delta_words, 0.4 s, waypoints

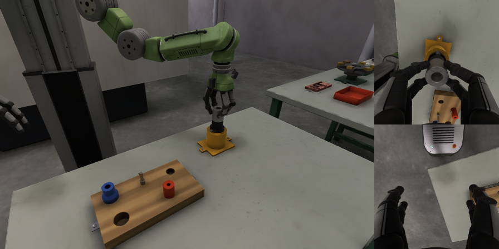R -499 258 420, 0 100 0, 95 0 31, 126, tips 18 -74 147, 18 74 147, -18 74 147, -18 -74 147. L 112 340 668, 0 100 1, 65 0 -76, 25, tips 20 21 145, 18 -21 146, -18 -19 146, -18 21 146. Base. Camera 497, -1 51 86, 100 1 0

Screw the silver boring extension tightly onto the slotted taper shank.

R right 0 tipaway 0 L up 2 ccw 23 open 13t499506500i500492500m500490500r500508500 B500500500
